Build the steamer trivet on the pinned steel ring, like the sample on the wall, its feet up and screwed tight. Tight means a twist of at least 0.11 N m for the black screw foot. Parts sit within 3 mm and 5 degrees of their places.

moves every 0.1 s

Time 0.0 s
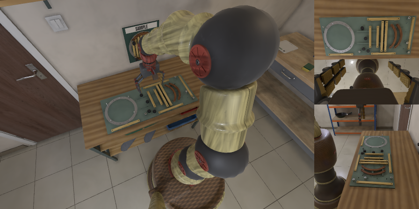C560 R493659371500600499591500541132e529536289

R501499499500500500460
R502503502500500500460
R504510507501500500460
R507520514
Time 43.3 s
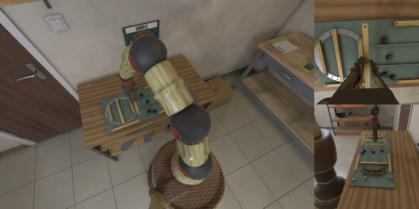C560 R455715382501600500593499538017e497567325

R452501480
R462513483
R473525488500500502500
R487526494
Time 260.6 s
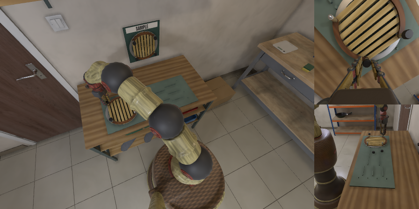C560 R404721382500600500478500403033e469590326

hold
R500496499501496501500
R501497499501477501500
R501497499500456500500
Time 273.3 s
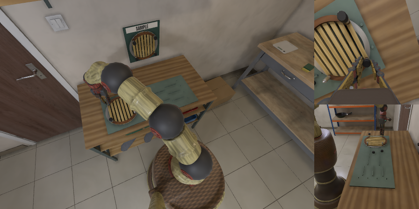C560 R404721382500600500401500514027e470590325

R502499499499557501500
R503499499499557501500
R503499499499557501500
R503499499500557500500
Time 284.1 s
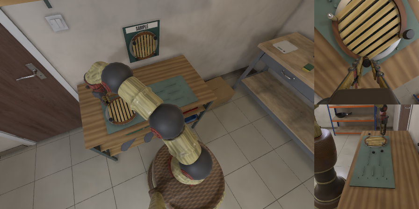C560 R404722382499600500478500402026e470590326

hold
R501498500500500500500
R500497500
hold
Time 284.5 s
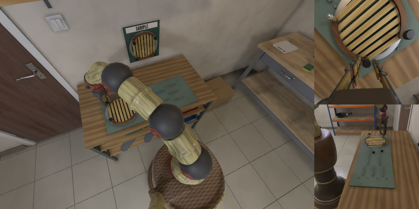C560 R404722382500600500478500402040e469591326

hold
hold
R502487499
R505478500500499500500
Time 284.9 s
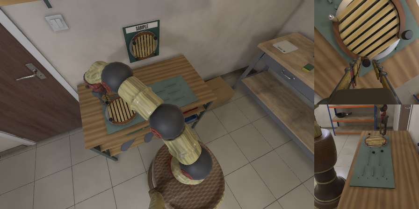C560 R405719382500600500478500402040e470590325

R514476501500494500500
R524483502500487500500
R531491503500483500500
R535496504500481500500
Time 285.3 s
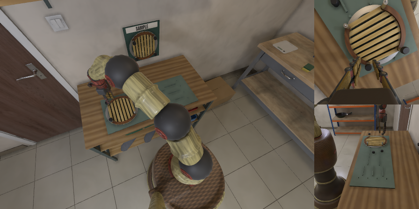C560 R414714383499600500497500400040e476582325

R536499504500480499500
R536498504500480499500
R536498503500481500500
R536498504500481500500
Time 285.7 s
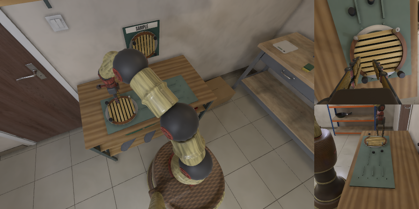C560 R429714385499600500526500404040e483577325

R536498504500481499500
R537499504500480499500
R536498504501480499500
R536498503501481499500
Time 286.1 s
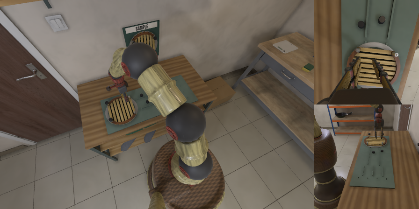C560 R444714386500600500553500415040e491573326

R536498503500481500500
R536499504500480500500
R536499504500480499500
R536499504500481499500
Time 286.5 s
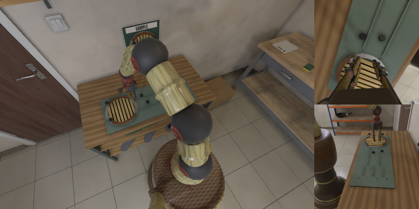C560 R458714388499600500575500434040e498569327

R536498504500481499500
R536498504500481499500
R536498503500480499500
R536499503500480500500
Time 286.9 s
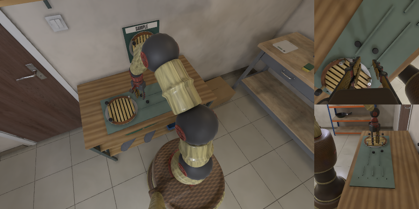C560 R473714390500600500591500459040e505567328

R533500503500481500500
R529502503501484499500
R520508502501490499500
R511512501500495499500
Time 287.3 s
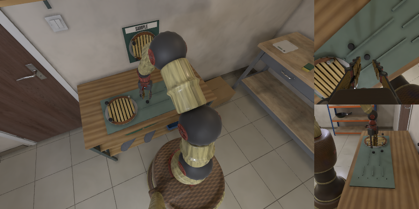C560 R483717391499600500597501477040e510566329

R504509500
hold
hold
hold
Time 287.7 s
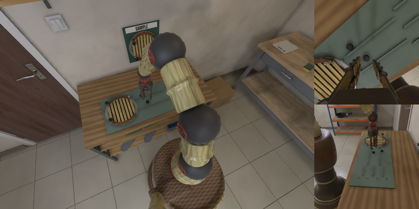C560 R483719391500600500598500478040e511568330

hold
hold
R501499500
R501499500
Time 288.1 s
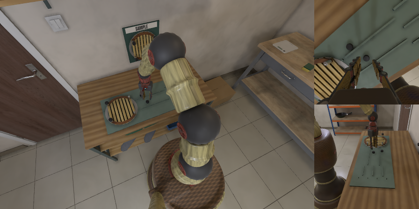C560 R483719391500600500598500478040e510568330

hold
R501499499
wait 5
R500508499
R500518499
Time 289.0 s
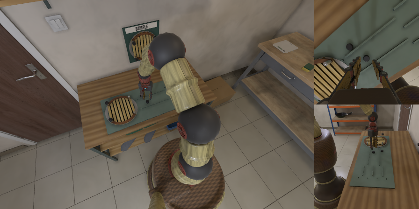C560 R483720391500600500598500478040e510569331

R500525499
R500523500
R501518499
R502511498
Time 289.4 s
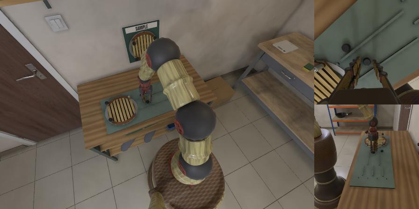C560 R483730391500600499598499478040e508575335

R501504499
hold
hold
hold
R501499500500500501481
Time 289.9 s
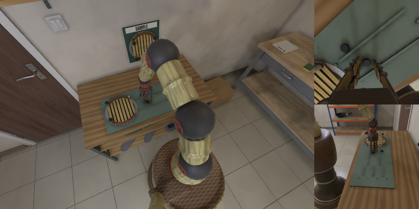C560 R483732391500600500598500478040e507576336

hold
hold
hold
hold
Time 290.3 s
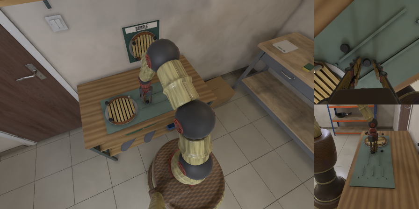C560 R483732391499600500598500478036e508576336

hold
hold
hold
hold
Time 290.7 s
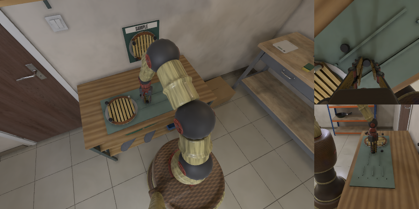C560 R483732391499600500598500478027e508576336

hold
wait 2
R501488499
R501477499
R498463496
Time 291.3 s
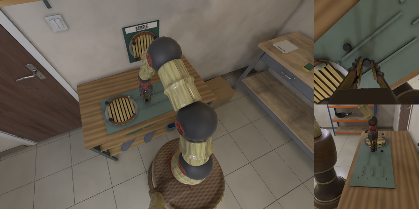C560 R483726390499600500598501478027e509573334

R496459492500499500500
R494467492500493499500
R494483493500486499500
R494493494499482500500
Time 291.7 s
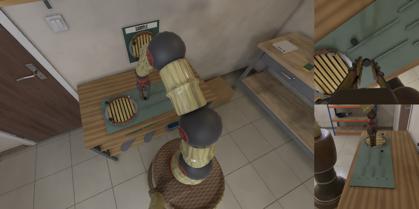C560 R480715388500600501600500492027e509565327

R495495494499481500500
R496495493500481500500
R495495492500482500500
R494496491500482500500
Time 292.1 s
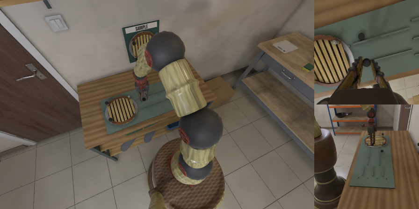C560 R477714385500600500598500519027e509564325

R493497492500481500500
R493498491500481500500
R493498491500482501500
R493498491500482501500
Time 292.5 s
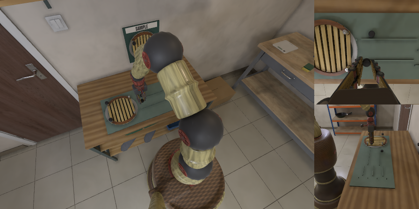C560 R474713381500600500589500545026e507563323

R493498490500481500500
R493498490500481500500
R493499490500482500500
R492499491500482500500
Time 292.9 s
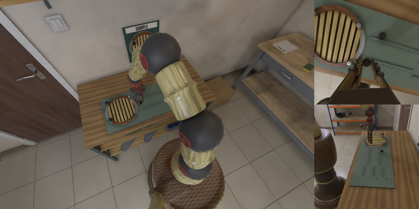C560 R470714377500600500573500568026e505563321

R492498491500481500500
R493497491500481501500
R493498490500482501500
R493498490500482500500
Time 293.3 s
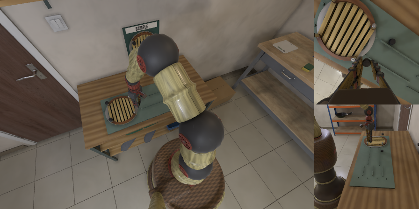C560 R467713374500600500552500585026e504562319

R493499490500481500500
R492499490500481500500
R493499490500482500500
R493498490500482500500
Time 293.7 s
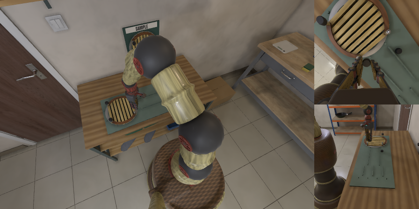C560 R463714370500600500527500596026e502562317

R493498490500482500500
R493498491500481500500
R493498491500481500500
R493498491500482501500
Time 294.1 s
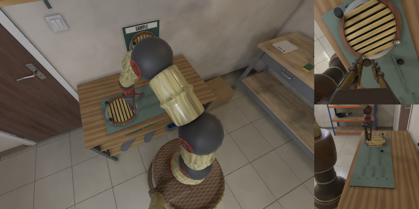C560 R460713366500600500499500600026e500562315

R492498490500482501500
R493499491500482500500
R494499492500484500500
R496501494500489500500
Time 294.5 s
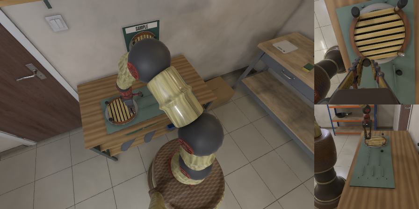C560 R456714363500600500475500597026e499561314

R498503496500493500500
hold
hold
hold
hold
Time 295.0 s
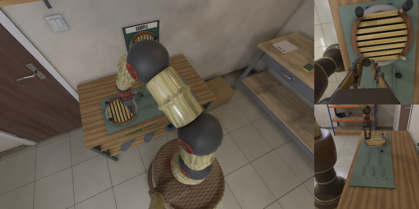C560 R456715362500600500471500596026e498562314

hold
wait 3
R507504500
R512509500
R512510500
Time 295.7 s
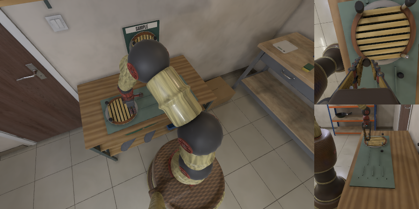C560 R459718362500600500471500596026e498563315

R507507500
R504506500
R502505500
hold
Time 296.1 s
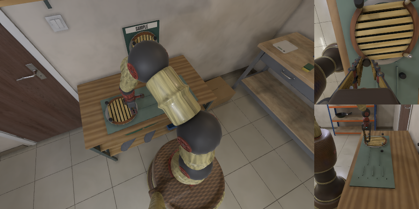C560 R460720363500600500471500596027e498565316

hold
R501500499500508500500
R501500499500518501500
R501500499500534501500
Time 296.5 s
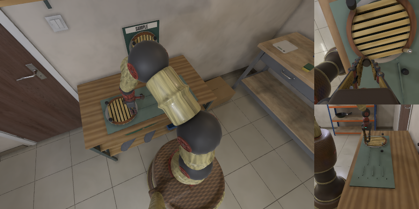C560 R459720363500600500488500599027e497565316

R501500500500548500500
R501500500500554500500
R501500500500556501500
R501500500500557501500
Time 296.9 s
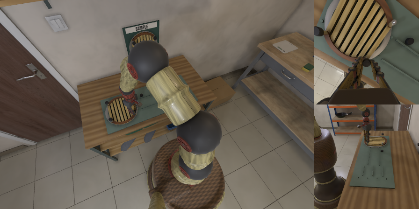C560 R460720363500600500562500578026e497565317

R501500500500557501500
R501500500500556501500
R501500500500556501500
R501500500500556501500
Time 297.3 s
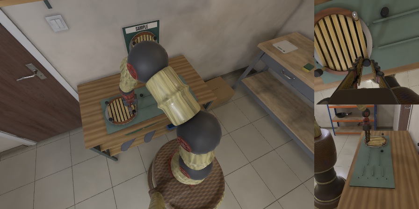C560 R460720363501600500600499508026e497565317

R501500500500557501500
R501500500500557502500
R501500500500556502500
R501500500500556501500
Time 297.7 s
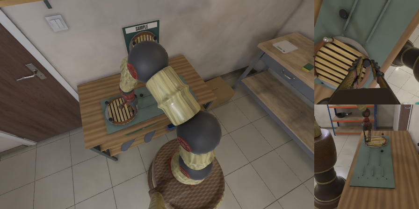C560 R459720363500600499574499433026e497565317

R501500500501557501500
R501500500501557501500
R501500500500556501500
R501500500500556501500
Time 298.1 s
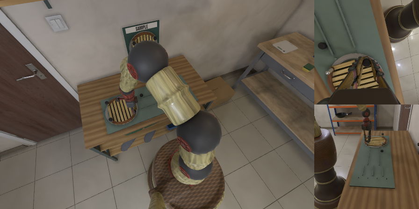C560 R459720363500600500501500400026e497565317

R502500500500553501500
R502500500500534501500
R502500500500513500500
hold
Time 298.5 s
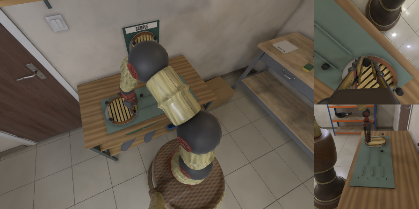C560 R459720363500600500462500408026e497565317

hold
R502500500500500500510
hold
hold
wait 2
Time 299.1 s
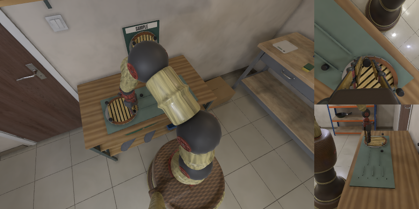C560 R460721363500600500462500408036e497565317

R501497499
R501497499501497500500
R501498499501477500500
R501499499500456500500
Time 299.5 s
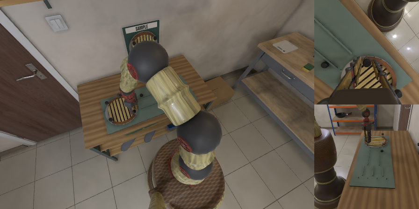C560 R460721363500600500474500403037e497565316

R501499499500445500500
R501498500500444500500
R501498500500443500500
R501498500501443500500
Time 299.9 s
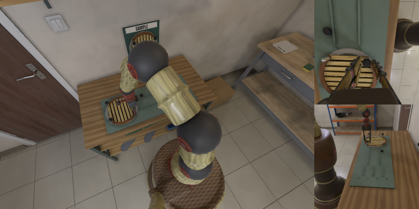C560 R460721362500600500553500415037e498565316

R501498499501443500500
R501498499500443499500
R502499500500444499500
R501499500500444500500
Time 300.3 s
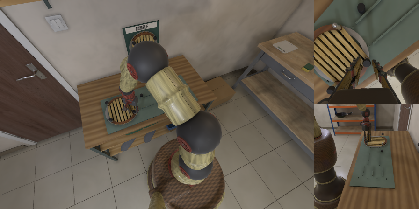C560 R460721363500600500598500482037e497565316

R501498499501443500500
R501498499501443500500
R502498499500443500500
R502499500500443500500
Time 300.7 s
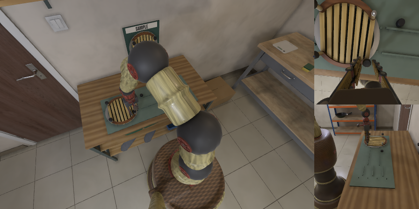C560 R460721362500600500579500561037e498565316

R501499500501443500500
R501498500501444499500
R501498500501444499500
R501498500501443500500
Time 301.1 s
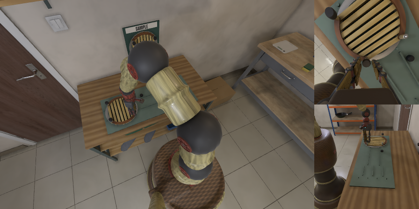C560 R460721363500600500508500600037e497565316

R501499499500443500500
R501498499500443500500
R501498500501443500500
R501498500501443500500
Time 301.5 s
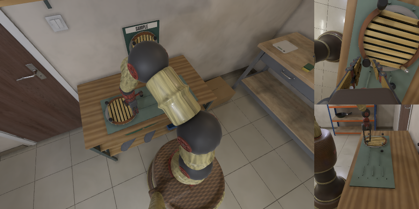C560 R460721362500600500431500572037e498565316

R502498499501444499500
R501498499501444499500
R501499499500443500500
R501499500500446500500
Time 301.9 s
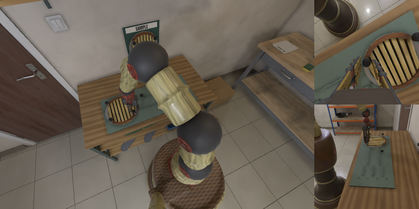C560 R460721362500600500400500497037e497565316

R501498500500459500500
R501497499500474500500
R501497498500487500500
hold
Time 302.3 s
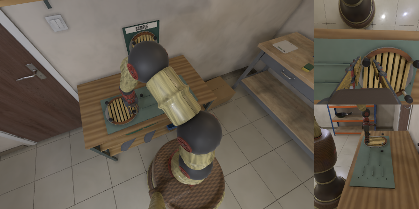C560 R459721362500600500411500455037e498565316

hold
R501499500500501500484
hold
hold
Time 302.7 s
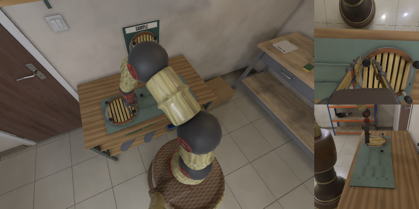C560 R459721362500600500411500455037e497565316

hold
hold
hold
hold
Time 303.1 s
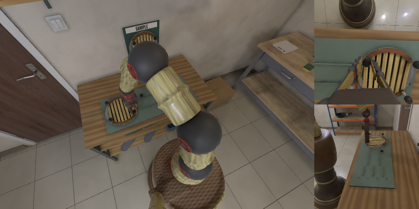C560 R459721362500600500411500455027e497565316

hold
R501498499500501501500
R501499499500508501500
R501499499500517500500
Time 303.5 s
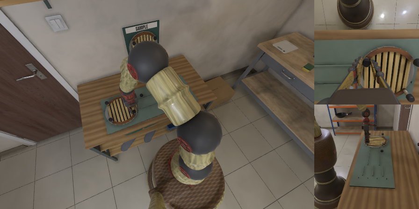C560 R459721362500600500407500462027e497565316

R501500499500533500500
R501500499500548501500
R501500499500556501500
R501500499499557501500
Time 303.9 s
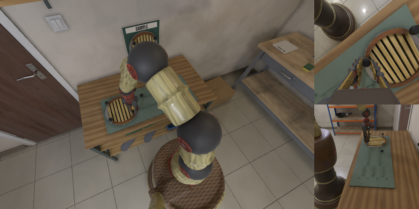C560 R459721362500600500405500531027e497565316

R501500499499557501500
R501499499500557501500
R501499499500557501500
R501499499500557501500
